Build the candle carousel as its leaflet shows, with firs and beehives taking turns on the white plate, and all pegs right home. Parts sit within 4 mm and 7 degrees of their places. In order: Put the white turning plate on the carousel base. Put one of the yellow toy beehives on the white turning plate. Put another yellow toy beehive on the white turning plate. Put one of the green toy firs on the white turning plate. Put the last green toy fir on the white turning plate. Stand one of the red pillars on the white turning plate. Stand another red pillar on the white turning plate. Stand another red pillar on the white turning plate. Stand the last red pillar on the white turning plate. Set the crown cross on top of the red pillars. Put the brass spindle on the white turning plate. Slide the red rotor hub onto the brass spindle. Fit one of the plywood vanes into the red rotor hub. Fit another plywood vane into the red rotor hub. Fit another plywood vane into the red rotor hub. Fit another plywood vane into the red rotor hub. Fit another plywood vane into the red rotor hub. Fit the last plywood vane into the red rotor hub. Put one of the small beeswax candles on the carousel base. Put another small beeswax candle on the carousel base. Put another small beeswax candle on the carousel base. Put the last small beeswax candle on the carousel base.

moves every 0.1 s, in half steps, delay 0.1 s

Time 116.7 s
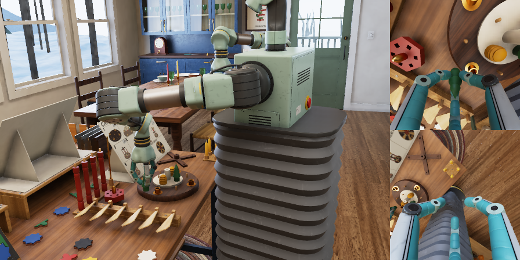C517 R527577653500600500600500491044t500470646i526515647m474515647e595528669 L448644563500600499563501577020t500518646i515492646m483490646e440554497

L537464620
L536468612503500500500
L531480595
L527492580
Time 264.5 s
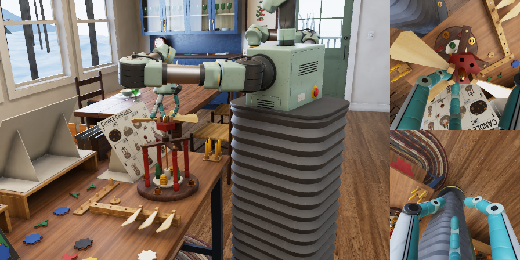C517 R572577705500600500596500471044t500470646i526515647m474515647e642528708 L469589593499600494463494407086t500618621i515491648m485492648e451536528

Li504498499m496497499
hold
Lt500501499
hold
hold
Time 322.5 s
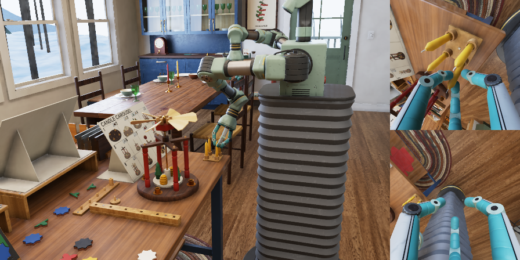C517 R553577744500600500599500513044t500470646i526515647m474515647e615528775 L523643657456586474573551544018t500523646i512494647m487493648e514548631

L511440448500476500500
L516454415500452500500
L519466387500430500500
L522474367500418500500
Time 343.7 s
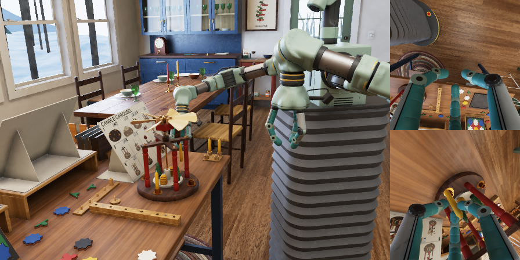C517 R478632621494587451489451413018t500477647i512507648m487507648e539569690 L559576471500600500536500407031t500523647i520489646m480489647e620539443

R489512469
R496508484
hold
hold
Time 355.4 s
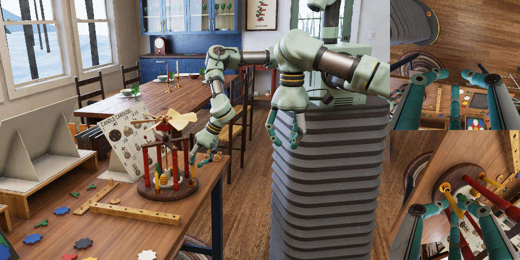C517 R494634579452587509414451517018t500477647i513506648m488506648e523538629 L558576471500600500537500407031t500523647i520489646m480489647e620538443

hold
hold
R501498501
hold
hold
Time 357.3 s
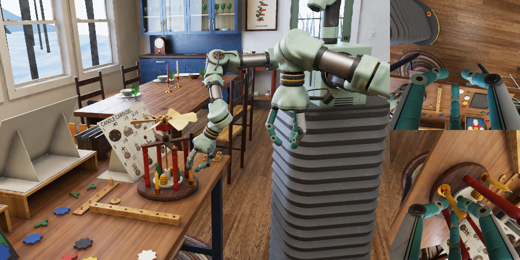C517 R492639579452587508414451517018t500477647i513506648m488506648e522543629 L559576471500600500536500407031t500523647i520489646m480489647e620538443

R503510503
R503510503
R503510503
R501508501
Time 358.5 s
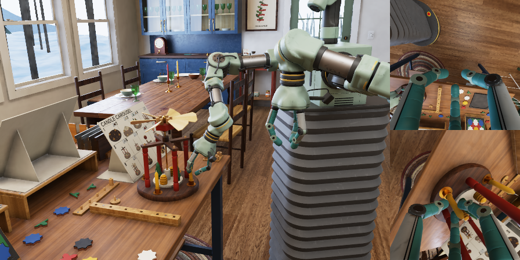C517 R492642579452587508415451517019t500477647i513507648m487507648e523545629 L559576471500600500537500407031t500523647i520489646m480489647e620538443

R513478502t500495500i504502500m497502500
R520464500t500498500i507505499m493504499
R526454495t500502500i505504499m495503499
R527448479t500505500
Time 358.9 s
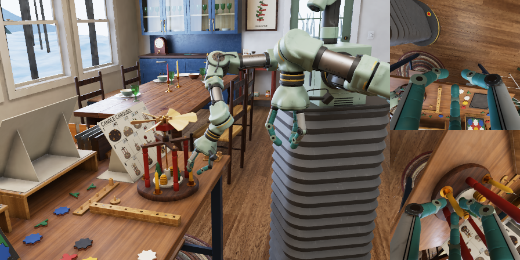C517 R493640579452587508414451517029t500472647i517509648m483509648e523543629 L559576471500600500536500407031t500523647i520489646m480489647e620538443

R526446458
R524446435
R521448421i499500500
R518454421
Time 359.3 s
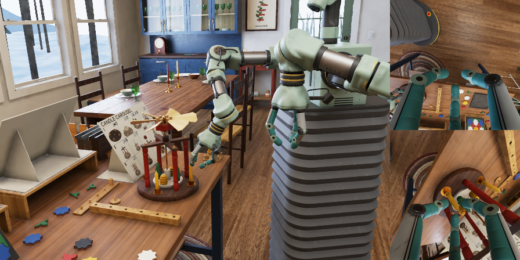C517 R497632574452587508414451517031t500477647i521512647m480511647e523537625 L559576471500600500537500407031t500523647i520489646m480489647e620538443

R515460430m501500500
R512470446
R511476462
R507484479
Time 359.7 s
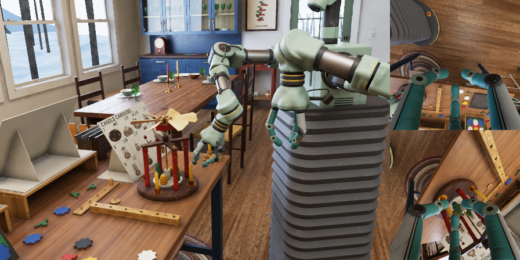C517 R500625561452587509414451517030t500477647i520512647m480511647e526534615 L559576471500600500537500407031t500523647i520489646m480489647e620538443

hold
hold
hold
hold
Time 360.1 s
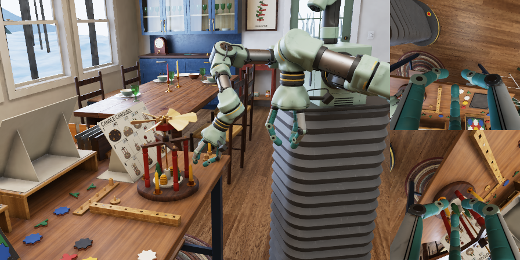C517 R500624559452587509414451517030t500477647i520512647m480511647e527533613 L559576471500600500536500407031t500523647i520489646m480489647e620538443

B502500502
B509501506
B520502513
B531503519
B539504525
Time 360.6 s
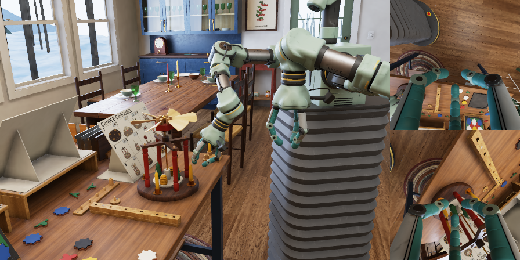C517 R498623556451587507414451516030t500477647i520512647m480511647e523533610 L559576470499600500538500408031t500523647i520489646m480489647e618538442

B546505529
B550506532
B552506533
B550506533
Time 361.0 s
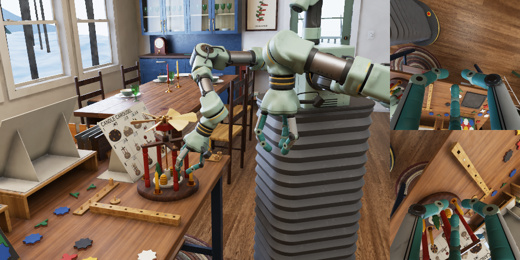C517 R482624542451587504413451509030t500477647i520512647m480511647e504534598 L549576460500600500545500411031t500523647i520489646m480489647e612538438

B547505531
B541504527
B534503522
B525503516
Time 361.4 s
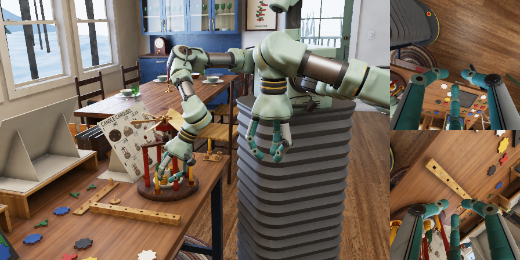C517 R469624525451587500413451501030t500477647i520512647m480511647e485533583 L542576449500600500553500415031t500523647i520489646m480489647e608538433

B514502509
hold
R507494504
hold
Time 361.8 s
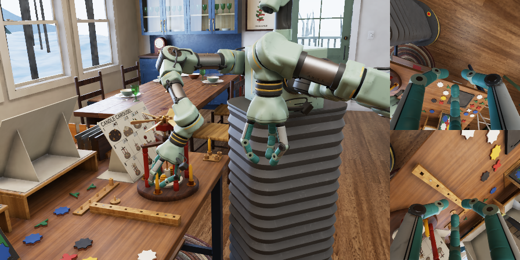C517 R464624518451587498413451498030t500477647i520512647m480511647e479533577 L539576445500600500555500417031t500523647i520489646m480489647e606538431

hold
hold
hold
hold
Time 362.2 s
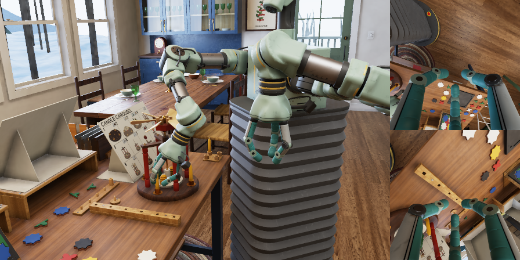C517 R465623519451587498413451498030t500477647i520512647m480511647e479533577 L540576446500600500555500417031t500523647i520489646m480489647e605538431

hold
hold
R504476504 L504496504
R501454504
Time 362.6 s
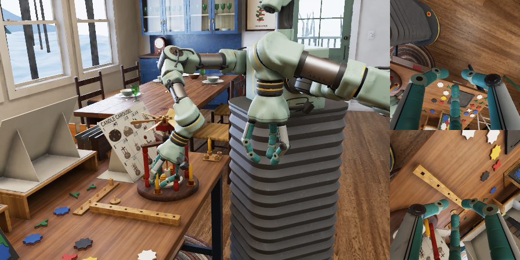C517 R464624519451587498413451498030t500477647i520512647m480511647e479533577 L540576446500600500555500417031t500523647i520489646m480489647e605538431

R500420503
R500392503
R501368504
R503354506
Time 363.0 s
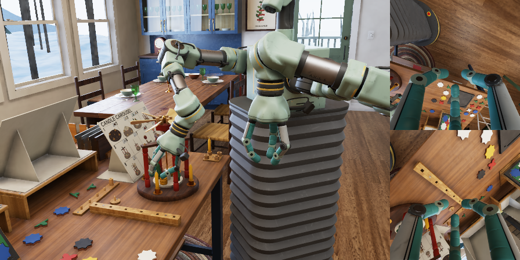C517 R464614519451587498413451498030t500477647i520512647m480511647e479526579 L540576445500600500555500417031t500523647i520489646m480489647e605538431

R508350517
R514354531500504500500
R519370554500522500500
R525392575500542500500
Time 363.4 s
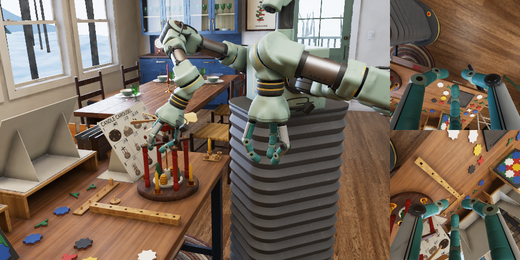C517 R465591520451587498413451499030t500477647i520512647m480511647e482509584 L540576445500600500555500417031t500523647i520489646m480489647e605538431

R533420598500568500500e518442530
R540442617501584501500
R544462630501592501500
R545474639503594500500
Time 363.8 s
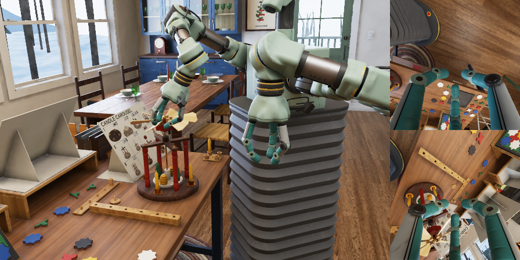C517 R469576534452587512416451525030t500477647i520512647m480511647e485497591 L540576446500600500555500417031t500523647i520489646m480489647e605538431

R543484645503594500500
R537486648503592500500
R530488649503590500500
R523488650503590500500
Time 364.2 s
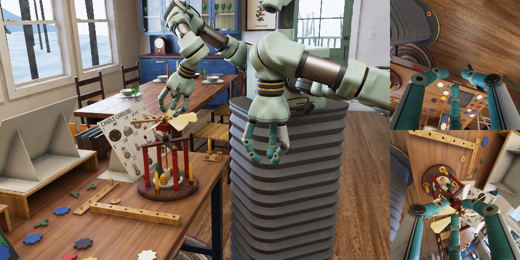C517 R477573557464587534439450562030t500477647i520512647m480511647e484493600 L540576445500600500555500417031t500523647i520489646m480489647e605538431

R516486652501590499500
R508486653501590499500
R501486654501588499500
R494488655503586500500
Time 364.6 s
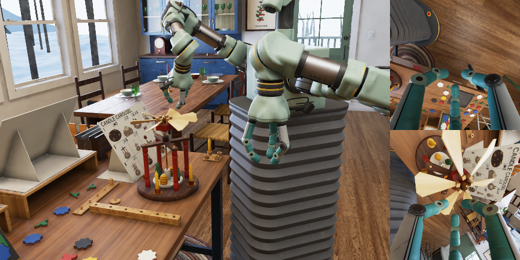C517 R480571581485587547476450583030t500477647i520512647m480511647e480493618 L540576446500600500555500417031t500523647i520489646m480489647e605538431

R487488654503584500500
R483488652503582500500
R482488654501582499500
R482492654501582499500
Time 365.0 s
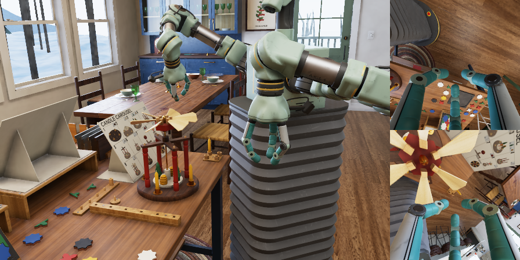C517 R479569605509586549516450585030t500477647i520512647m480511647e481496643 L540576446500600500555500417031t500523647i520489646m480489647e605538431

R486506652501586499500
R494524650501584499500e544568647
R510552637501566499500e541588635
R525576624501542499500e540596620
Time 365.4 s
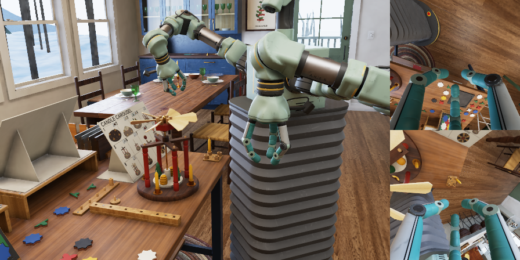C517 R477569629531586540553449568030t500477647i520512647m480511647e488502668 L540576446500600500555500417031t500523647i520489646m480489647e606538431

R539600601503520500500e533606598
R549612580e531604581
R557622565e528606567
R560624556e533600560
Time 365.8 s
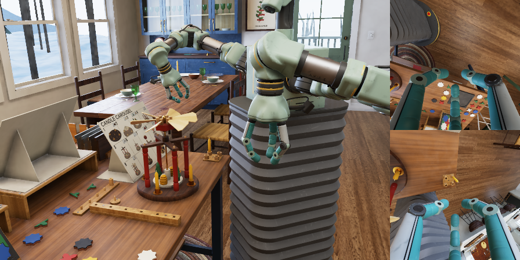C517 R482584647539586534564449557030t500477647i520512647m480511647e494519686 L540576446500600500555500417031t500523647i520489646m480489647e605538431

R560628553e534598550
R561626552
R560628553
R560626553
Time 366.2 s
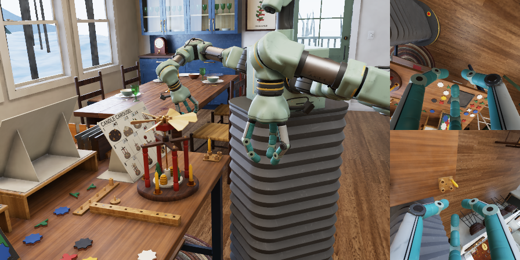C517 R492604655539585534564448556030t500477647i520512647m480511647e500534695 L540576446500600500555500417031t500523647i520489646m480489647e605539431

R558622552
R557618548
R552604542
R543588536e524538513
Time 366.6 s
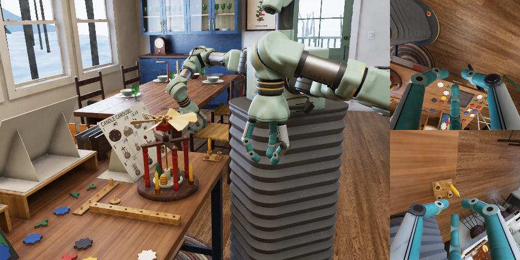C517 R501625664539585534564448556030t500477647i520512647m480511647e506544700 L540576446500600500555500417031t500523647i520489646m480489647e605539431

R532566527e518530510
R524548522
R515528513
hold
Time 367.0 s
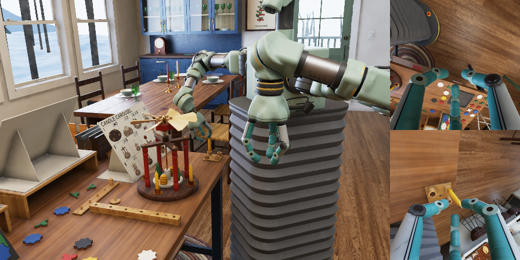C517 R507637668539585534564448556030t500477647i520512647m480511647e509549702 L540576446500600500555500417031t500523647i520489646m480489647e605539431

hold
hold
hold
R507508502
R513520504
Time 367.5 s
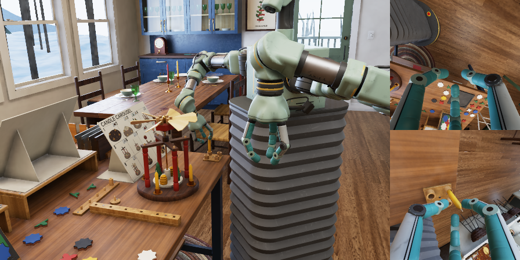C517 R507639669539586534565448556030t500477647i520512647m480511647e509550702 L540576446500600500555500417031t500523647i520489646m480489647e605538431

R517530509
R518534510
R517532512
R513526510
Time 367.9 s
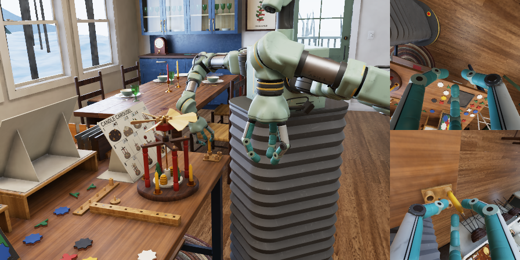C517 R509643670539586534564448556030t500477647i520512647m480511647e509551702 L540576446500600500555500417031t500523647i520489646m480489647e605538431

R510516507
hold
hold
R501498501
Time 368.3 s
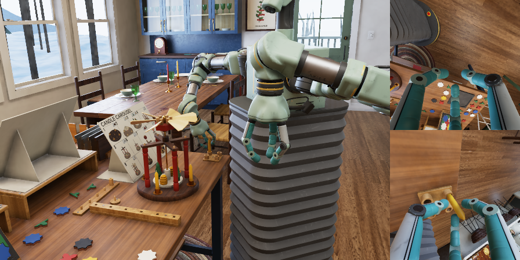C517 R511647671539586534564448556030t500477647i520512647m480511647e509552702 L540576446500600500555500417031t500523647i520489646m480489647e605538431

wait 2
Ri497498501m504498501
hold
Ri497498501
Ri496497500m505497500
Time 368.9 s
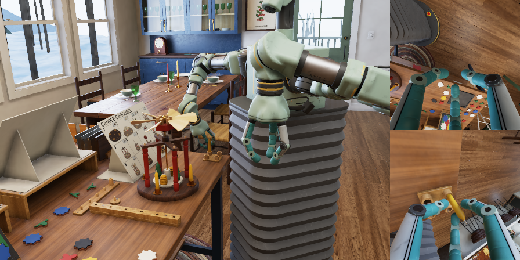C517 R511647671539586534565448556026t500477647i518511648m483510648e509552702 L540576446500600500555500417031t500523647i520489646m480489647e605538431

Ri495497499m505497499
Ri495497499m505497499
Ri495497499m504498499
Ri494497499m506497498
